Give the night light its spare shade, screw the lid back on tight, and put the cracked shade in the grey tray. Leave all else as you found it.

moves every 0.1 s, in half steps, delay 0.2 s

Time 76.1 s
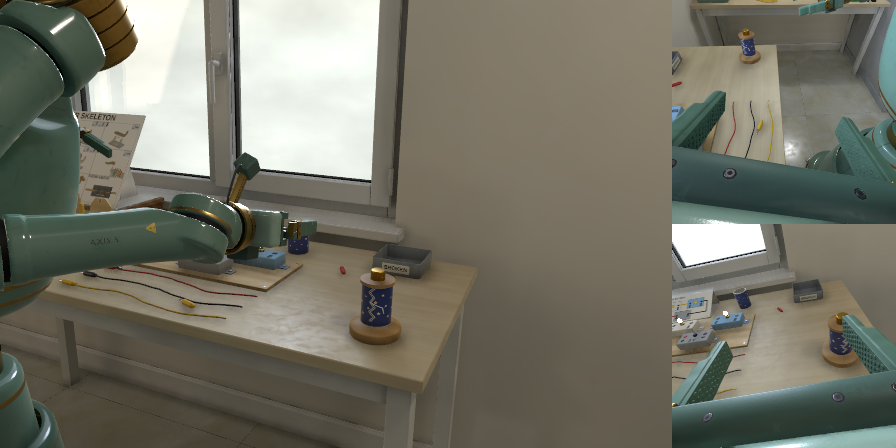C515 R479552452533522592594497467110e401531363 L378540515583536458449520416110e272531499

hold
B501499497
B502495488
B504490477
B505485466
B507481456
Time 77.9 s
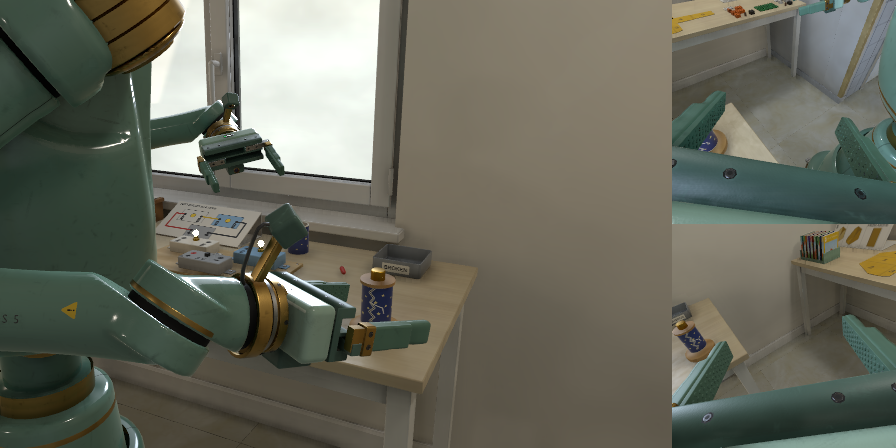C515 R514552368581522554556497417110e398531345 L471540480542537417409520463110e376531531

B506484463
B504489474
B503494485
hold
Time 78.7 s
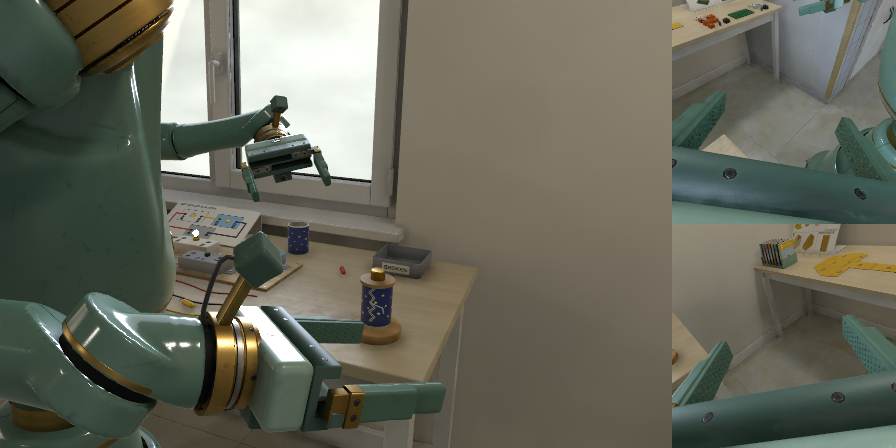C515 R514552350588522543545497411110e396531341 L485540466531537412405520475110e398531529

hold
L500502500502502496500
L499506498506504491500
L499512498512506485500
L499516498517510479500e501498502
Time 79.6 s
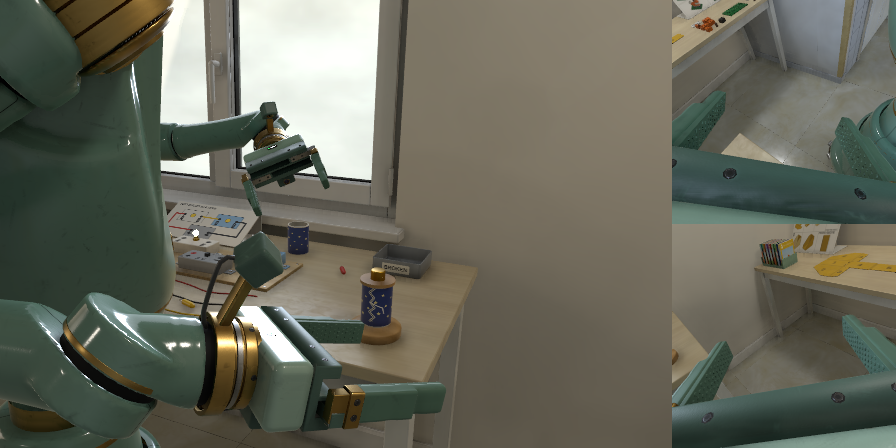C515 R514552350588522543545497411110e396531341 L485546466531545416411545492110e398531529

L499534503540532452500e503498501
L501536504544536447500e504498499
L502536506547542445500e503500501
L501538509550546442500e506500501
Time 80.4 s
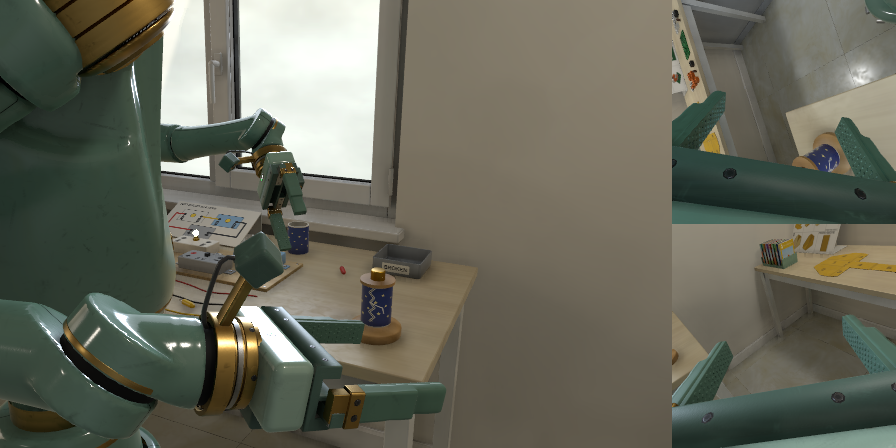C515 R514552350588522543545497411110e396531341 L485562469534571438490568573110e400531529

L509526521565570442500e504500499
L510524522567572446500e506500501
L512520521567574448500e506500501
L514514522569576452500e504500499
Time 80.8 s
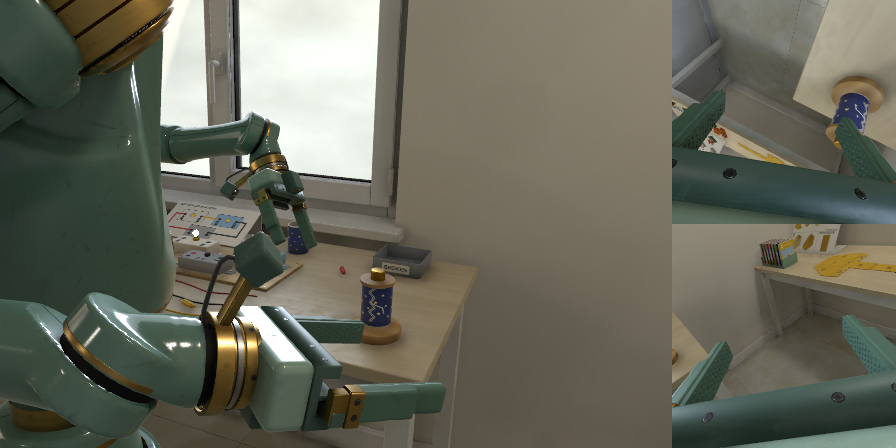C515 R514552350588522543545497411110e396531341 L487568473540581457555517582110e401531529

L514508522571576455500e504500499
L516504521570574458500e504500499
L516500521571574462500e504500499
L517496518570572468500e504500499
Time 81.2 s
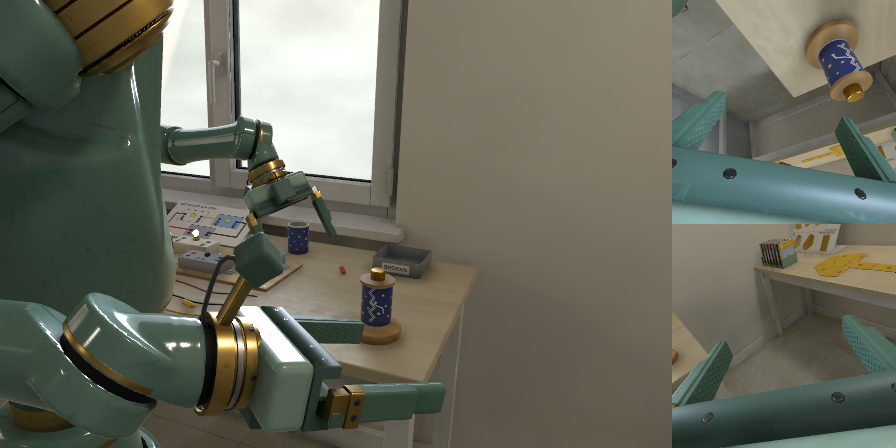C515 R514552350588522543545497411110e396531341 L490571478549583475586459531110e402531529

L516492516569568471500e503500498
L516488513569564473500e503500498
L515486512567558477500e504500499
L514486510563554479500e502502499
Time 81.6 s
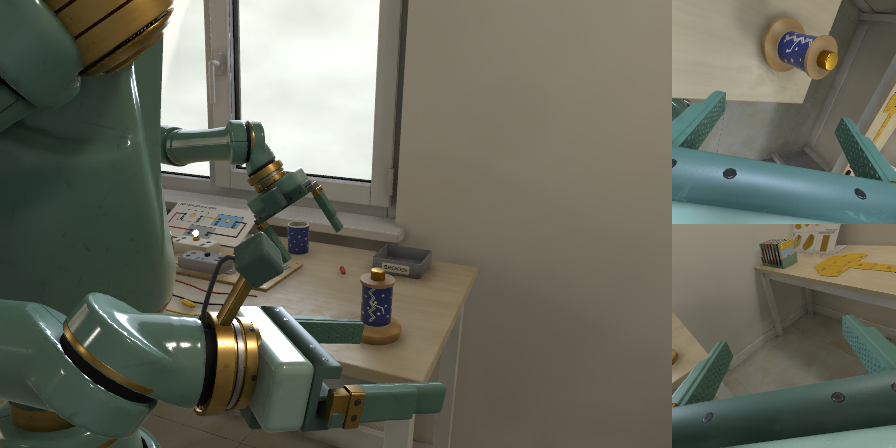C515 R514552350588522543545497411110e396531341 L494569481560580491571442459110e403531528

L513484508558550483500e500502500
L512482507555544485500e502500499
L511484505552538487500e502500499
L508484504545534489500e500500500
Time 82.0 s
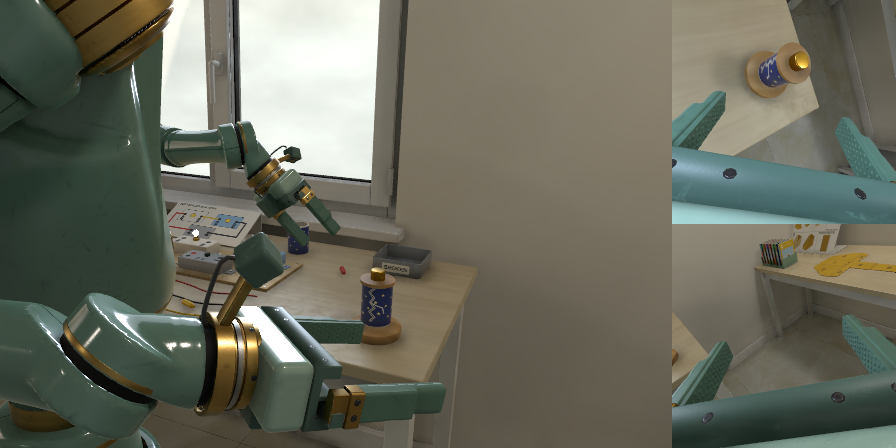C515 R514552350588522543545497411110e396531341 L497566483568574500543460419110e403531528

L507486503538528492500e500502500
L507488503532522493500
L506488501526518495500
L503492501518512495500e497502499
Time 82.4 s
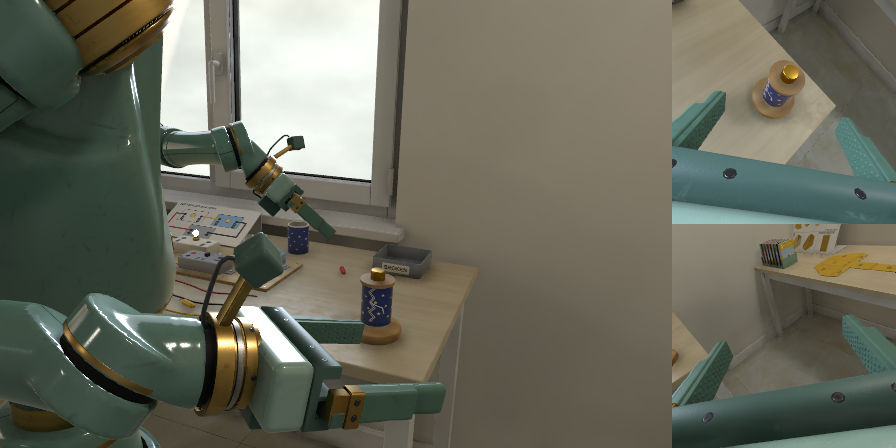C515 R514552350588522543545497411110e396531341 L499563484574567506517491402110e404531528

L501496502511506498500e495506496
L500498500504502499500
hold
hold
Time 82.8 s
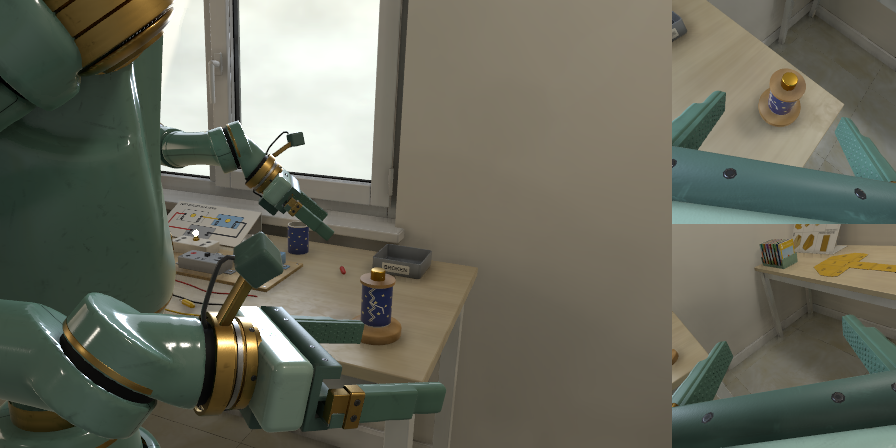C515 R514552350588522543545497411110e396531341 L499562484576564508510500401110e404531528

hold
R501498502502500499500
R509494506509502499500
R520488516519504497500e511514502
R531482525530506494500e519522504
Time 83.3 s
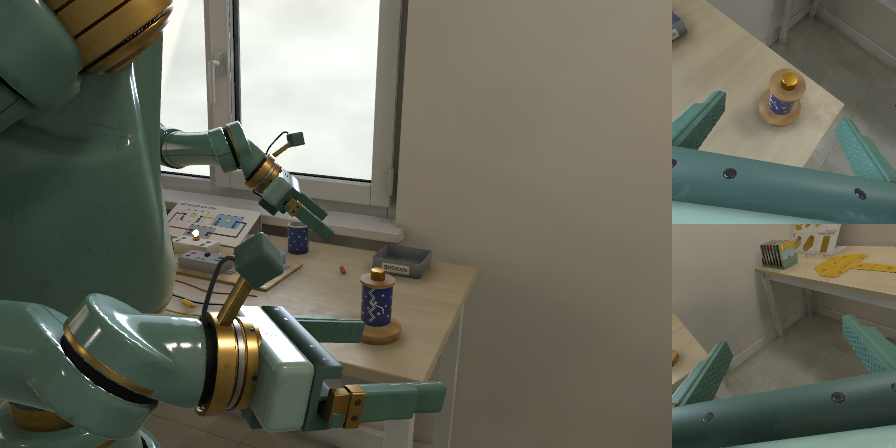C515 R515551351588520543544499410110e397532342 L499562484576564508511500401110e404531528

R543474532542510494500e528532510
R552468542554510495500e536540514
R559462549566510494500e545544518
R567456554577508497500e556548523
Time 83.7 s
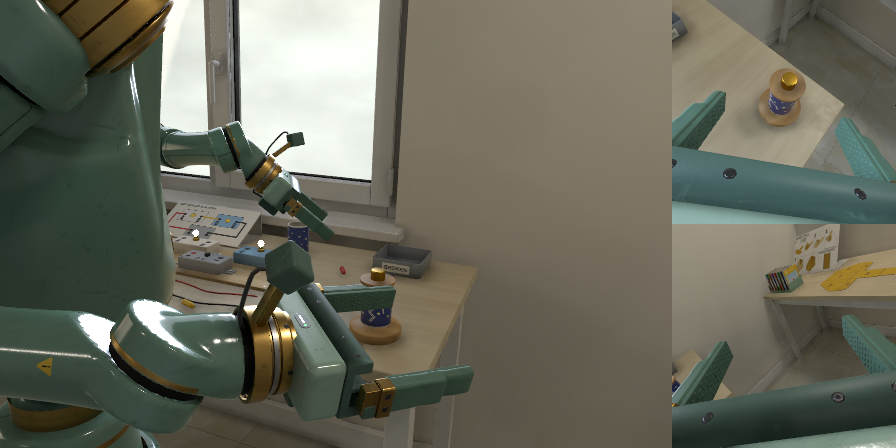C515 R524546358591503541539526412110e403539343 L499562484576564508511500401110e404531528

R573452562587506500500e567552528
R575450573594502504500e574552532
R575448584600494510500
R574448597605486517500
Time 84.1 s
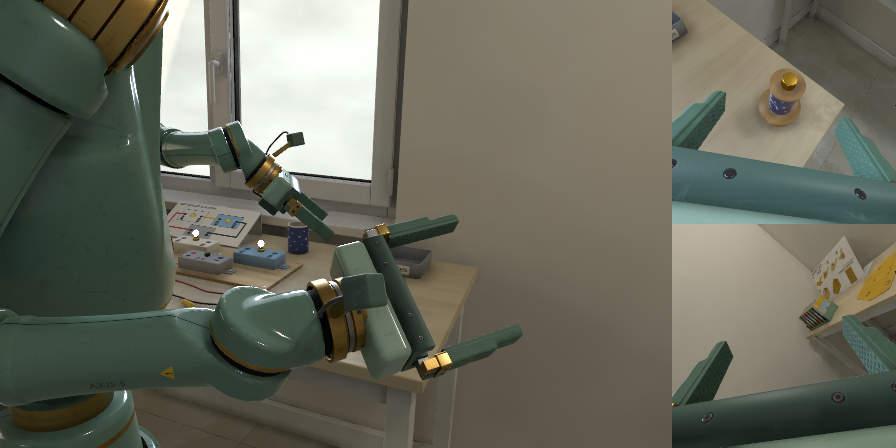C515 R540536372593479531535575444110e417550349 L499562484576565508511500401110e404531528

R572446615607478523500
R565446637604470529500
R552446658597462537500
R534442677588454542500e623508543
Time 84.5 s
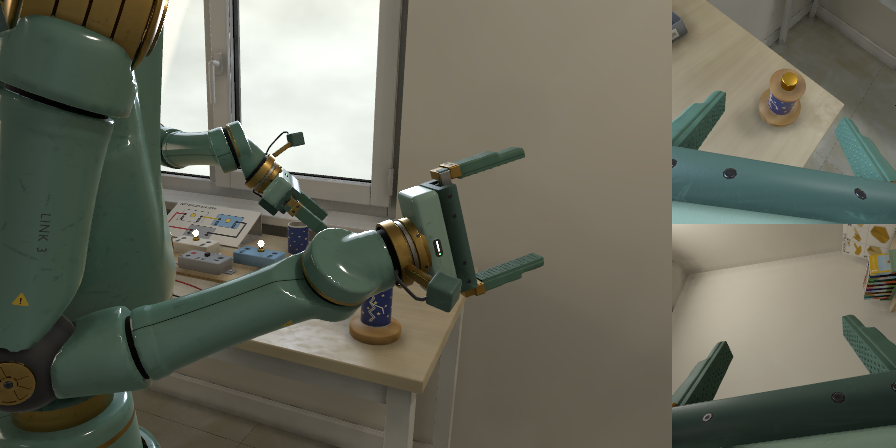C515 R556525397593473525523595521110e440558360 L499562484576564508511500401110e404531528

R511442692578446549500e628496540
R489446700564442553500e627484543
R463452700551440558500e627472543
R440464691536442560500e623458540
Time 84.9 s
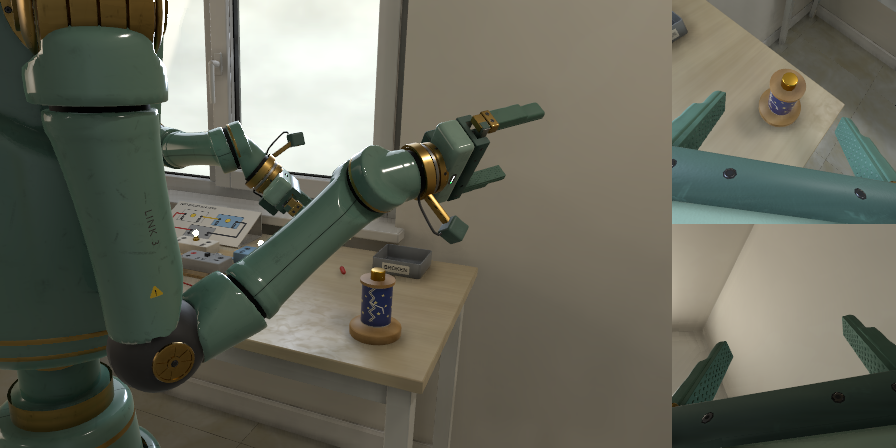C515 R560513438587484546474565572110e466558371 L499562484576564508511500401110e404531528

R425482673521444563500e618448539
R417498649506450563500e608440536
R414512620495458561500e599434533
R418522590484466556500e587430529
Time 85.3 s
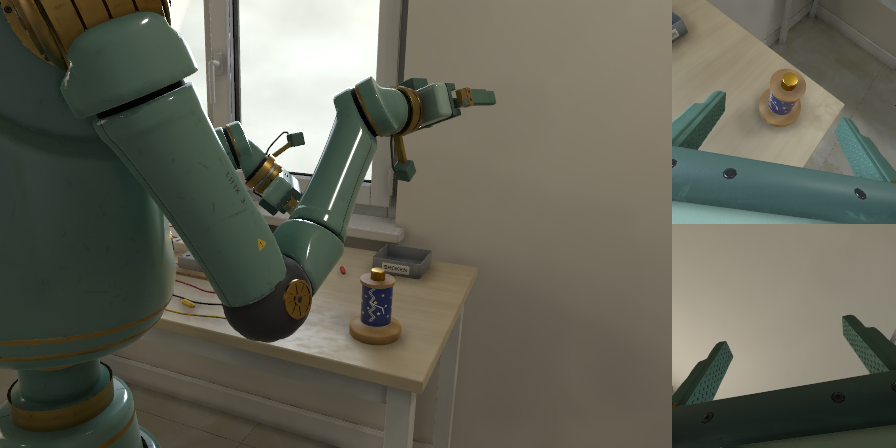C515 R544508476564509576425527560110e490548381 L499562484576565508511500401110e404531528

R428530562477474552500e577428525
R438532541472484545500e568428522
R451534521468492538500e559428521
R462532504466496532500e550432517
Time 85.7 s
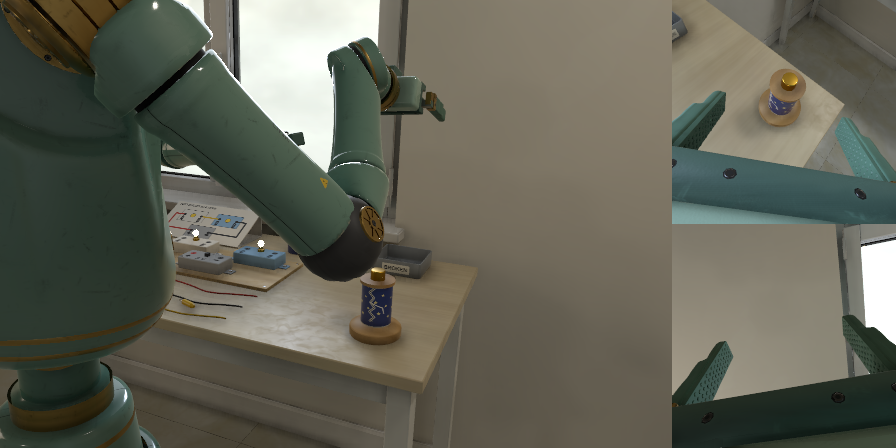C515 R528515492539541582409502542110e506533387 L499562484576564508511500401110e404531528

R473528492467500527500e542436513
R483524485470506520500e536440510
R492518481474508515500e527446508
R497512481477508513500e522454507
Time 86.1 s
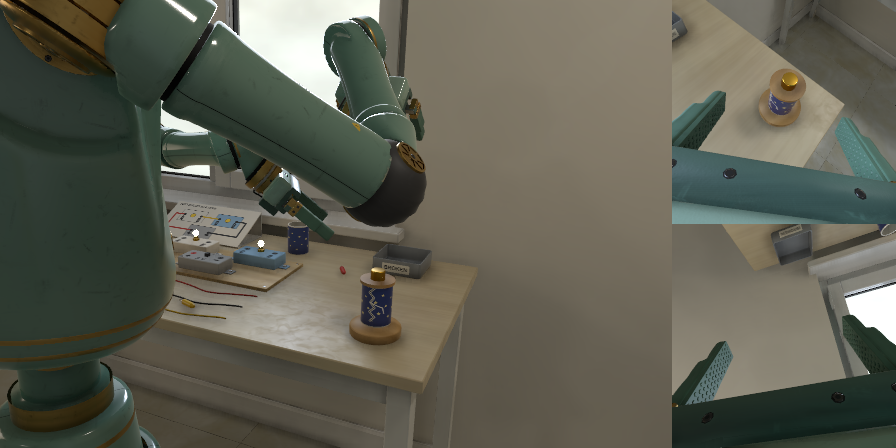C515 R522521491529566569410494544110e515519390 L499562484576564508511500401110e404531528

R498508482481506511500e516462506
R500506486486506507500e512472504
R502502489491504504500e508482502
R501500494496502501500e504490502
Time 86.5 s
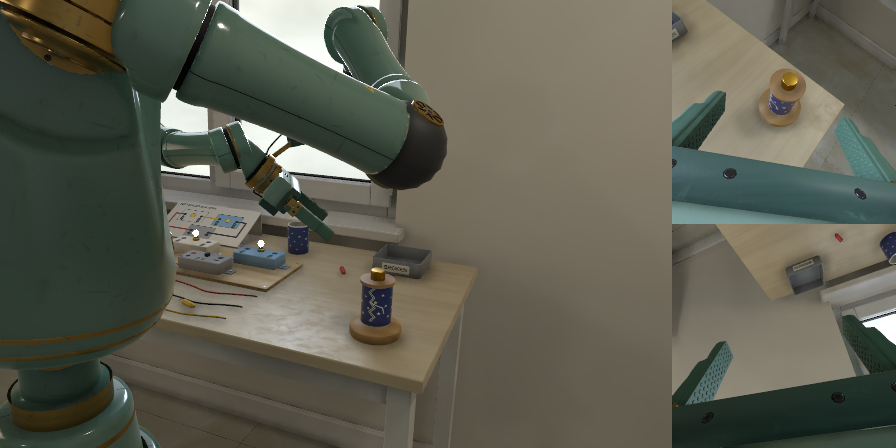C515 R522524487527577557413494549110e519511391 L499562484576564508511500401110e404531528

hold
hold
hold
hold
R499498498
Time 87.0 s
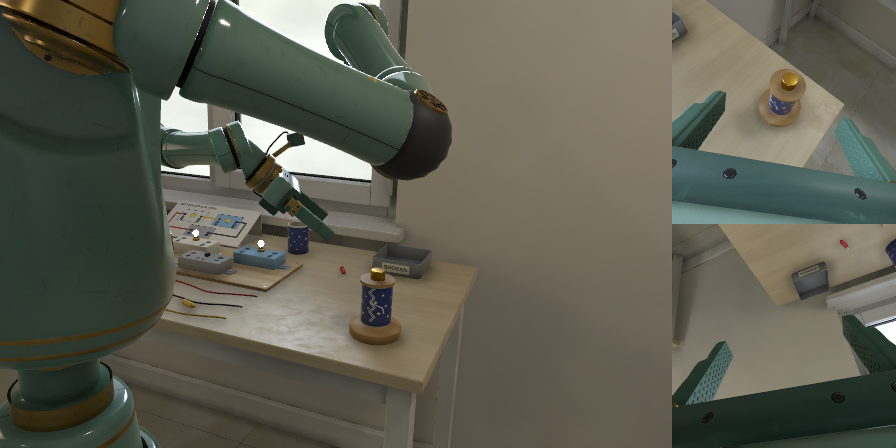C515 R522524486528579555414495550110e520510391 L499562484576565508511500401110e404531528

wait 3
R499504498 L500504500
R500516500498500501500e507510500 L500516500e501512504
R500530500e513522501 L500530500e504528507
R503542501e514534500 L500540500e504540507
R501550502e513542498 L500548500e503542505
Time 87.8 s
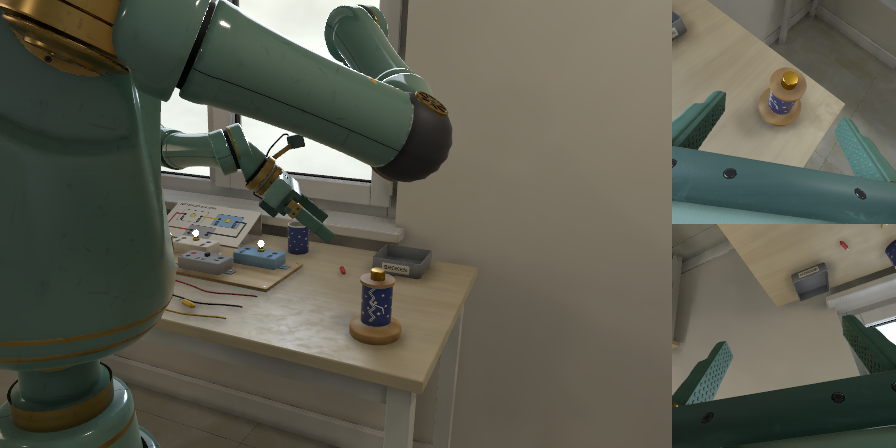C515 R522527486527579555414495550110e521512391 L499565484576565508511500401110e404534529

R500548500e512542499 L500548500e503544505
R499542498e513540501 L500544500e503544505
R499540498e513538501 L500540500e503544505
R500538500e514538503 L499536498e503542505
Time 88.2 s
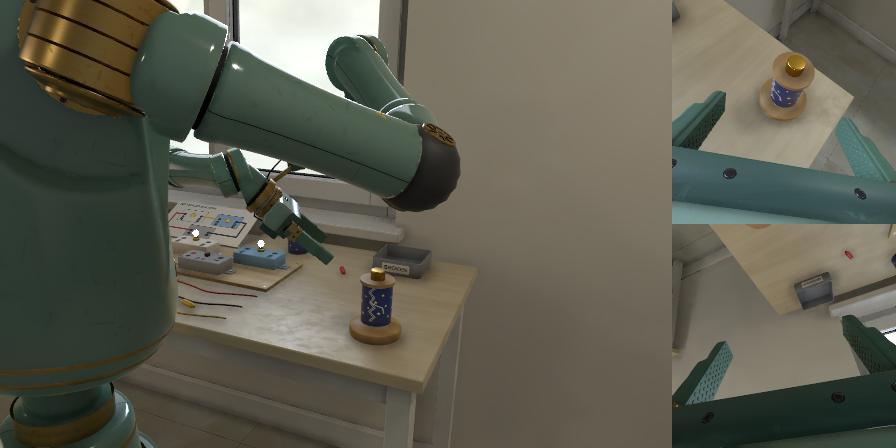C515 R522537486527579555414495550110e524522391 L499575484576565508511500401110e405544530

R500538500e514538503 L499536498e503542505
R500540500e514538503 L500540500e503544505
R500540500e514538503 L500542500e503544505
R498536501e515534504 L500536500e505544504
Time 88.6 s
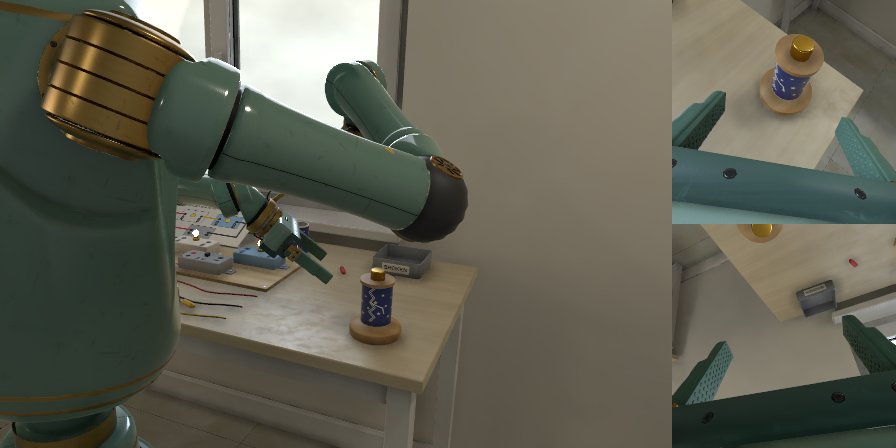C515 R522546486527579555414495550110e527530391 L499584484576565508510500401110e406553531

R497536499e517534503 L500536500e505544504
R499538498e517536503 L500538500e503544505
R500536500e517534503 L499538498e503544505
R498534501e518532505 L499534498e503544505
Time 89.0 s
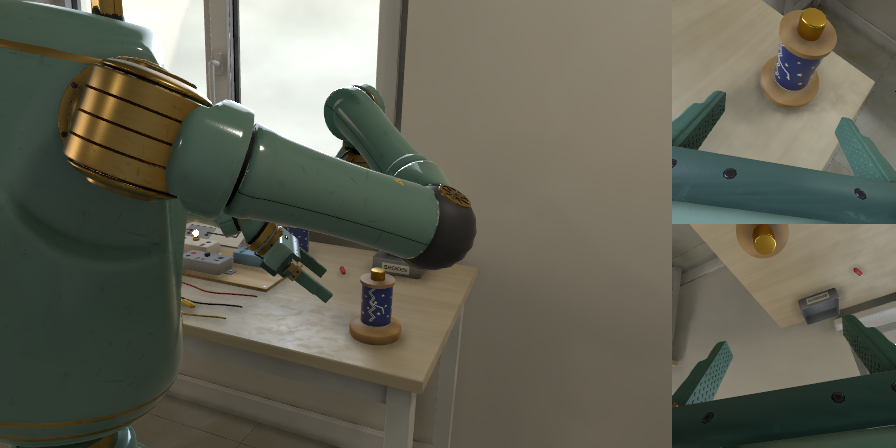C515 R522555486527579555414495550110e530538392 L499593484576565508510500401110e407563531

R497534499e519530504 L498532501e505544504
R499526498e522524504 L500526500e506544506
R499514498502500499500e519510504 L499516498e505534504
R497502499e510496501 L499504498e501516502
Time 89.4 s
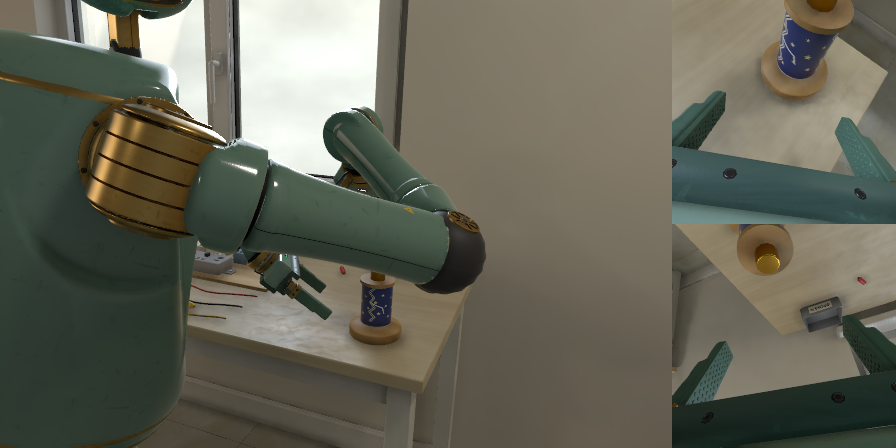C515 R522563486527579555414495550110e534544393 L499601485576565508510500401110e408573532

hold
hold
hold
hold
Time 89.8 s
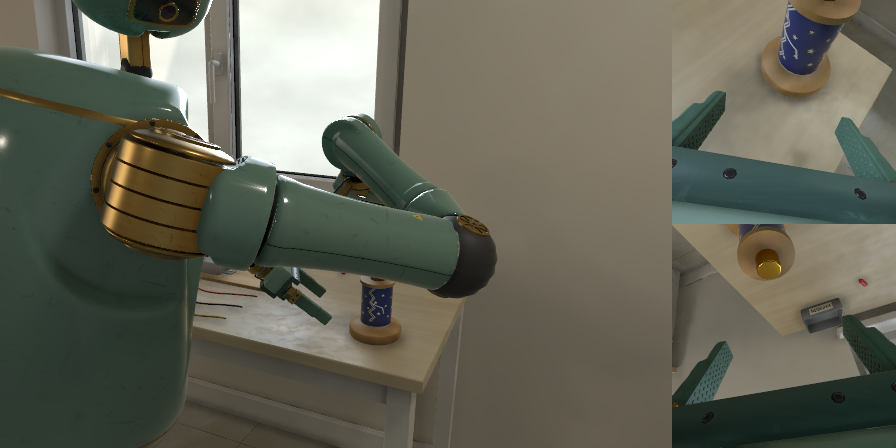C515 R522564486528579555414495550110e535544393 L499601484576564508510500401110e408575532

R502504499495500503460 L509504499501500497500
R504508499487500506460 L523510499502500492500
R508514502479500512460 L541516497501500487500
R510518501472502516479 L554522495501500483500
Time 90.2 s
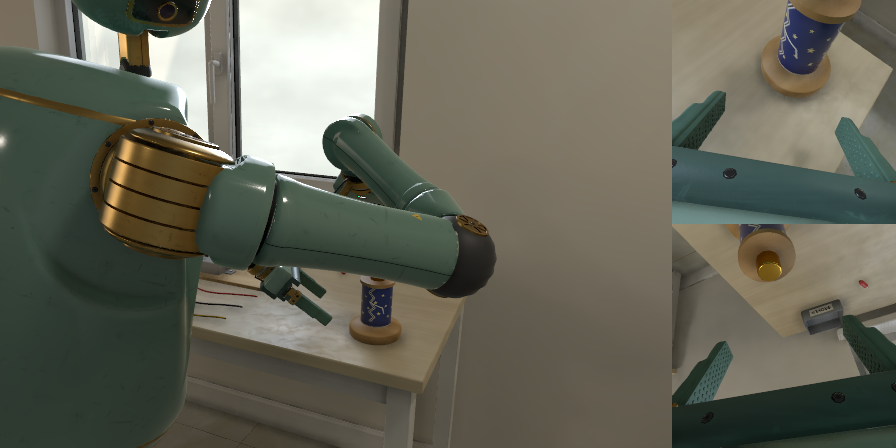C515 R522565486526581553414495550086e535542394 L501602484577563508510500401110e409575532

R508520497469502516500 L563526497501502480500
R504524495468500517500 L561526498502502482500
R501526494466500518500 L554522498501500487500
R500526493468502517500 L547516498502500492500
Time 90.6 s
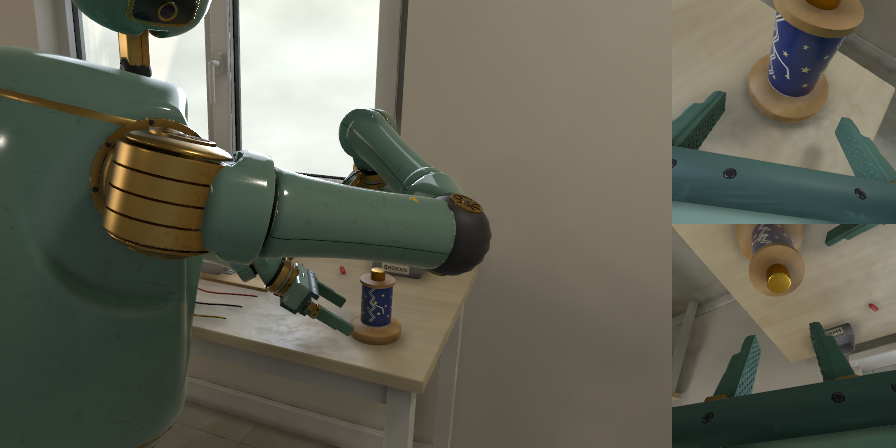C515 R524569486517592534414497552050e534537401 L513608484584553508510500400110e415579528

R499528491468502517500 L539512501
R497524492469502516500 L531510503499500498500
R497518495476500511500 L521508503
R498510497486506507500 L514504503500500500460
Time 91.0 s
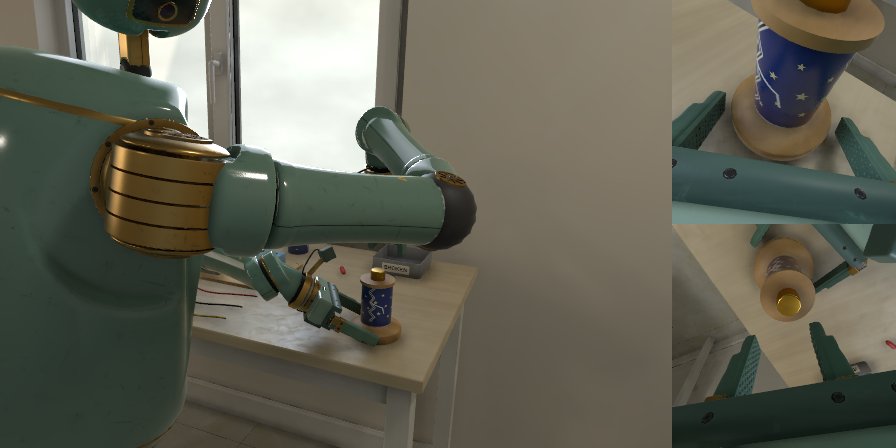C515 R524575485504599510415499553050e530532409 L523611484587548509510501401110e420580525

R498504497493536504500 L507500500500500500460
R499500498498568501500 L502500499500500500460
R500498500503582501500 L502500499500500500490
R500500500503584501500 L502500499500500500490
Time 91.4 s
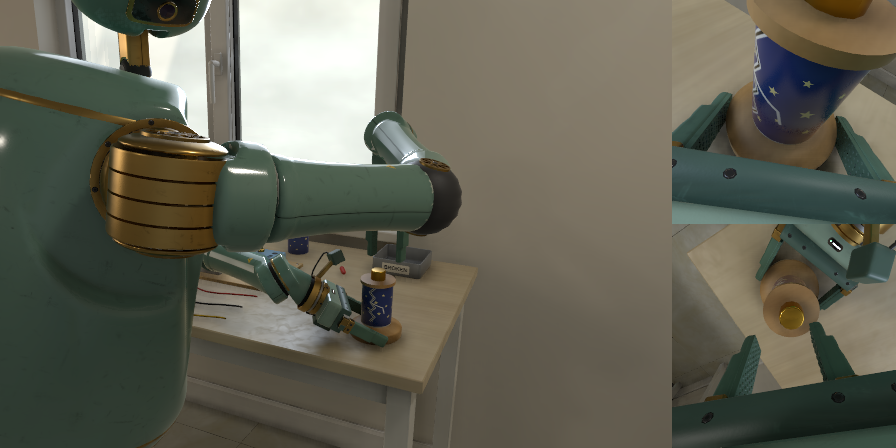C515 R524577484500600499427500568050e529529412 L526612484587548509510500401098e421580524

R500500500503584501500e503484498 L502500499500500500490
R500498500502584499500
R501498497503584501500
R499498498503578501500
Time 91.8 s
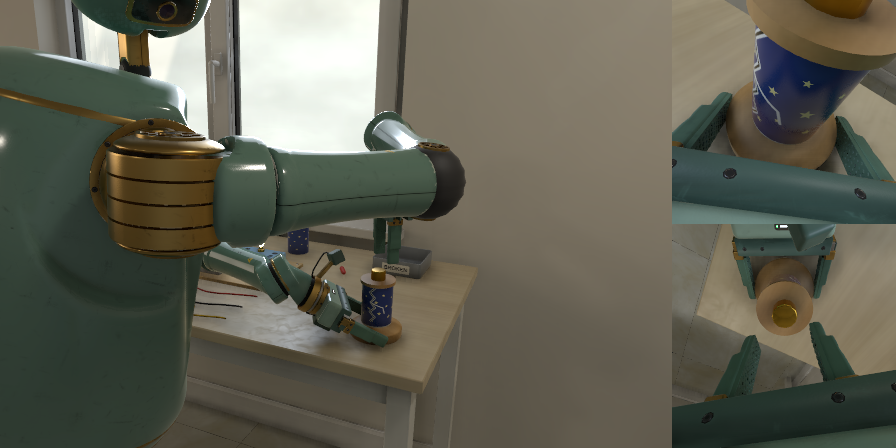C515 R524577484500600500482500598050e530524412 L526612484587548509510500401098e422580524

R500500500501548502500
hold
hold
R499498498
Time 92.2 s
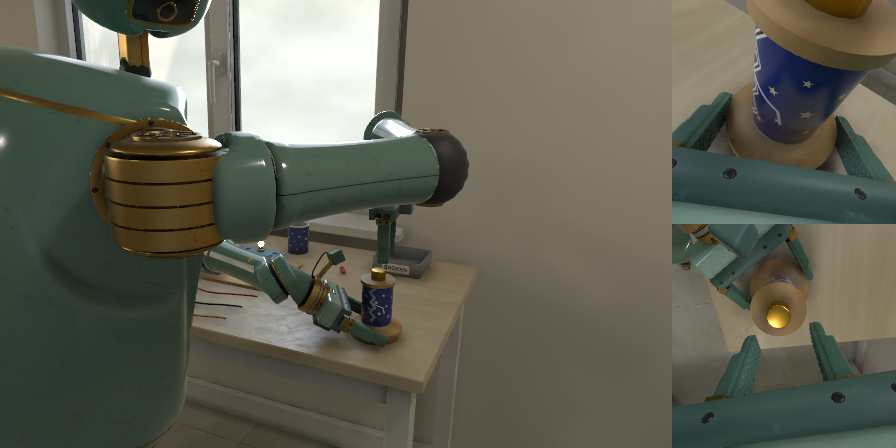C515 R524577484500600500528500596050e530521411 L526612484587548509510500401098e422580524

R499500498500500500500
R497506499500502500500
R494512499500506500500
R492522498500510500500
R489530498500512500500
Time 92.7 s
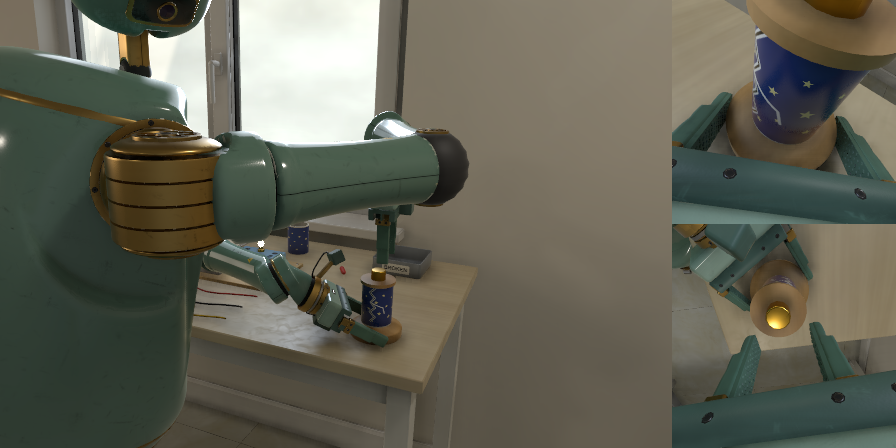C515 R524578484499600500529500596050e530522411 L526612484587548509510500401098e422580524

R489532498502510499500
R492528498502506499500
R497520499500504500500
R498510501
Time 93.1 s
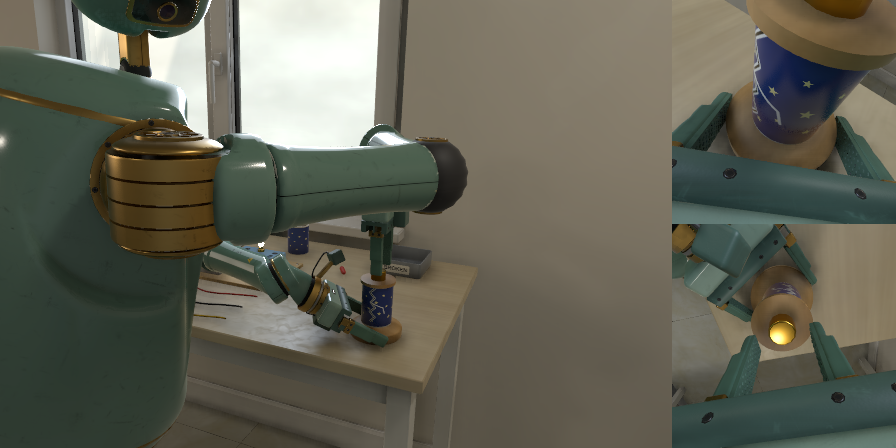C515 R521585484500600500536500593050e530525411 L526612484587548509510500401098e422580524

R500504500
hold
hold
R499500498500500500460
